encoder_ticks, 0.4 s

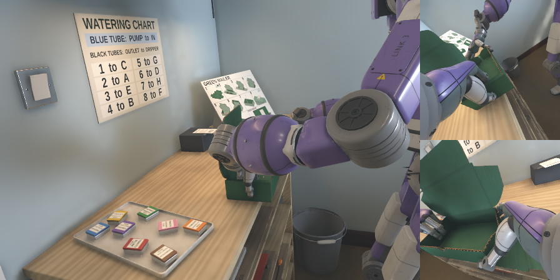R joints 4 13 -8 90 68 -43 0, 402 -61 853, 1 83 -56, 100 -2 0, 96, tips 11 -17 117, 20 122 113, 4 121 117, -13 117 116. L joints 33 40 -42 82 90 -64 -77, 391 146 851, 3 -13 -99, -3 99 -13, 4, tips 16 -38 124, 22 -56 125, 6 -57 123, -10 -43 54. Torso joints 539. Base. Camera 174 869 1241, 39 -87 -30, -92 -37 -11
2090,2195,1962,3070,2823,1558,2052,96,11,-17,117,20,122,113,4,121,117,-13,117,116,2427,2497,1572,2978,3075,1320,1166,4,16,-38,124,22,-56,125,6,-57,123,-10,-43,54,539,0,0,2048

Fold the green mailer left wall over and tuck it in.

2093,2195,1963,3071,2823,1557,2053,96,10,-13,119,20,120,114,5,117,118,-13,117,116,2449,2486,1536,2976,3006,1319,1227,0,19,-65,111,20,-42,119,5,-47,118,-10,-44,56,538,0,0,2048
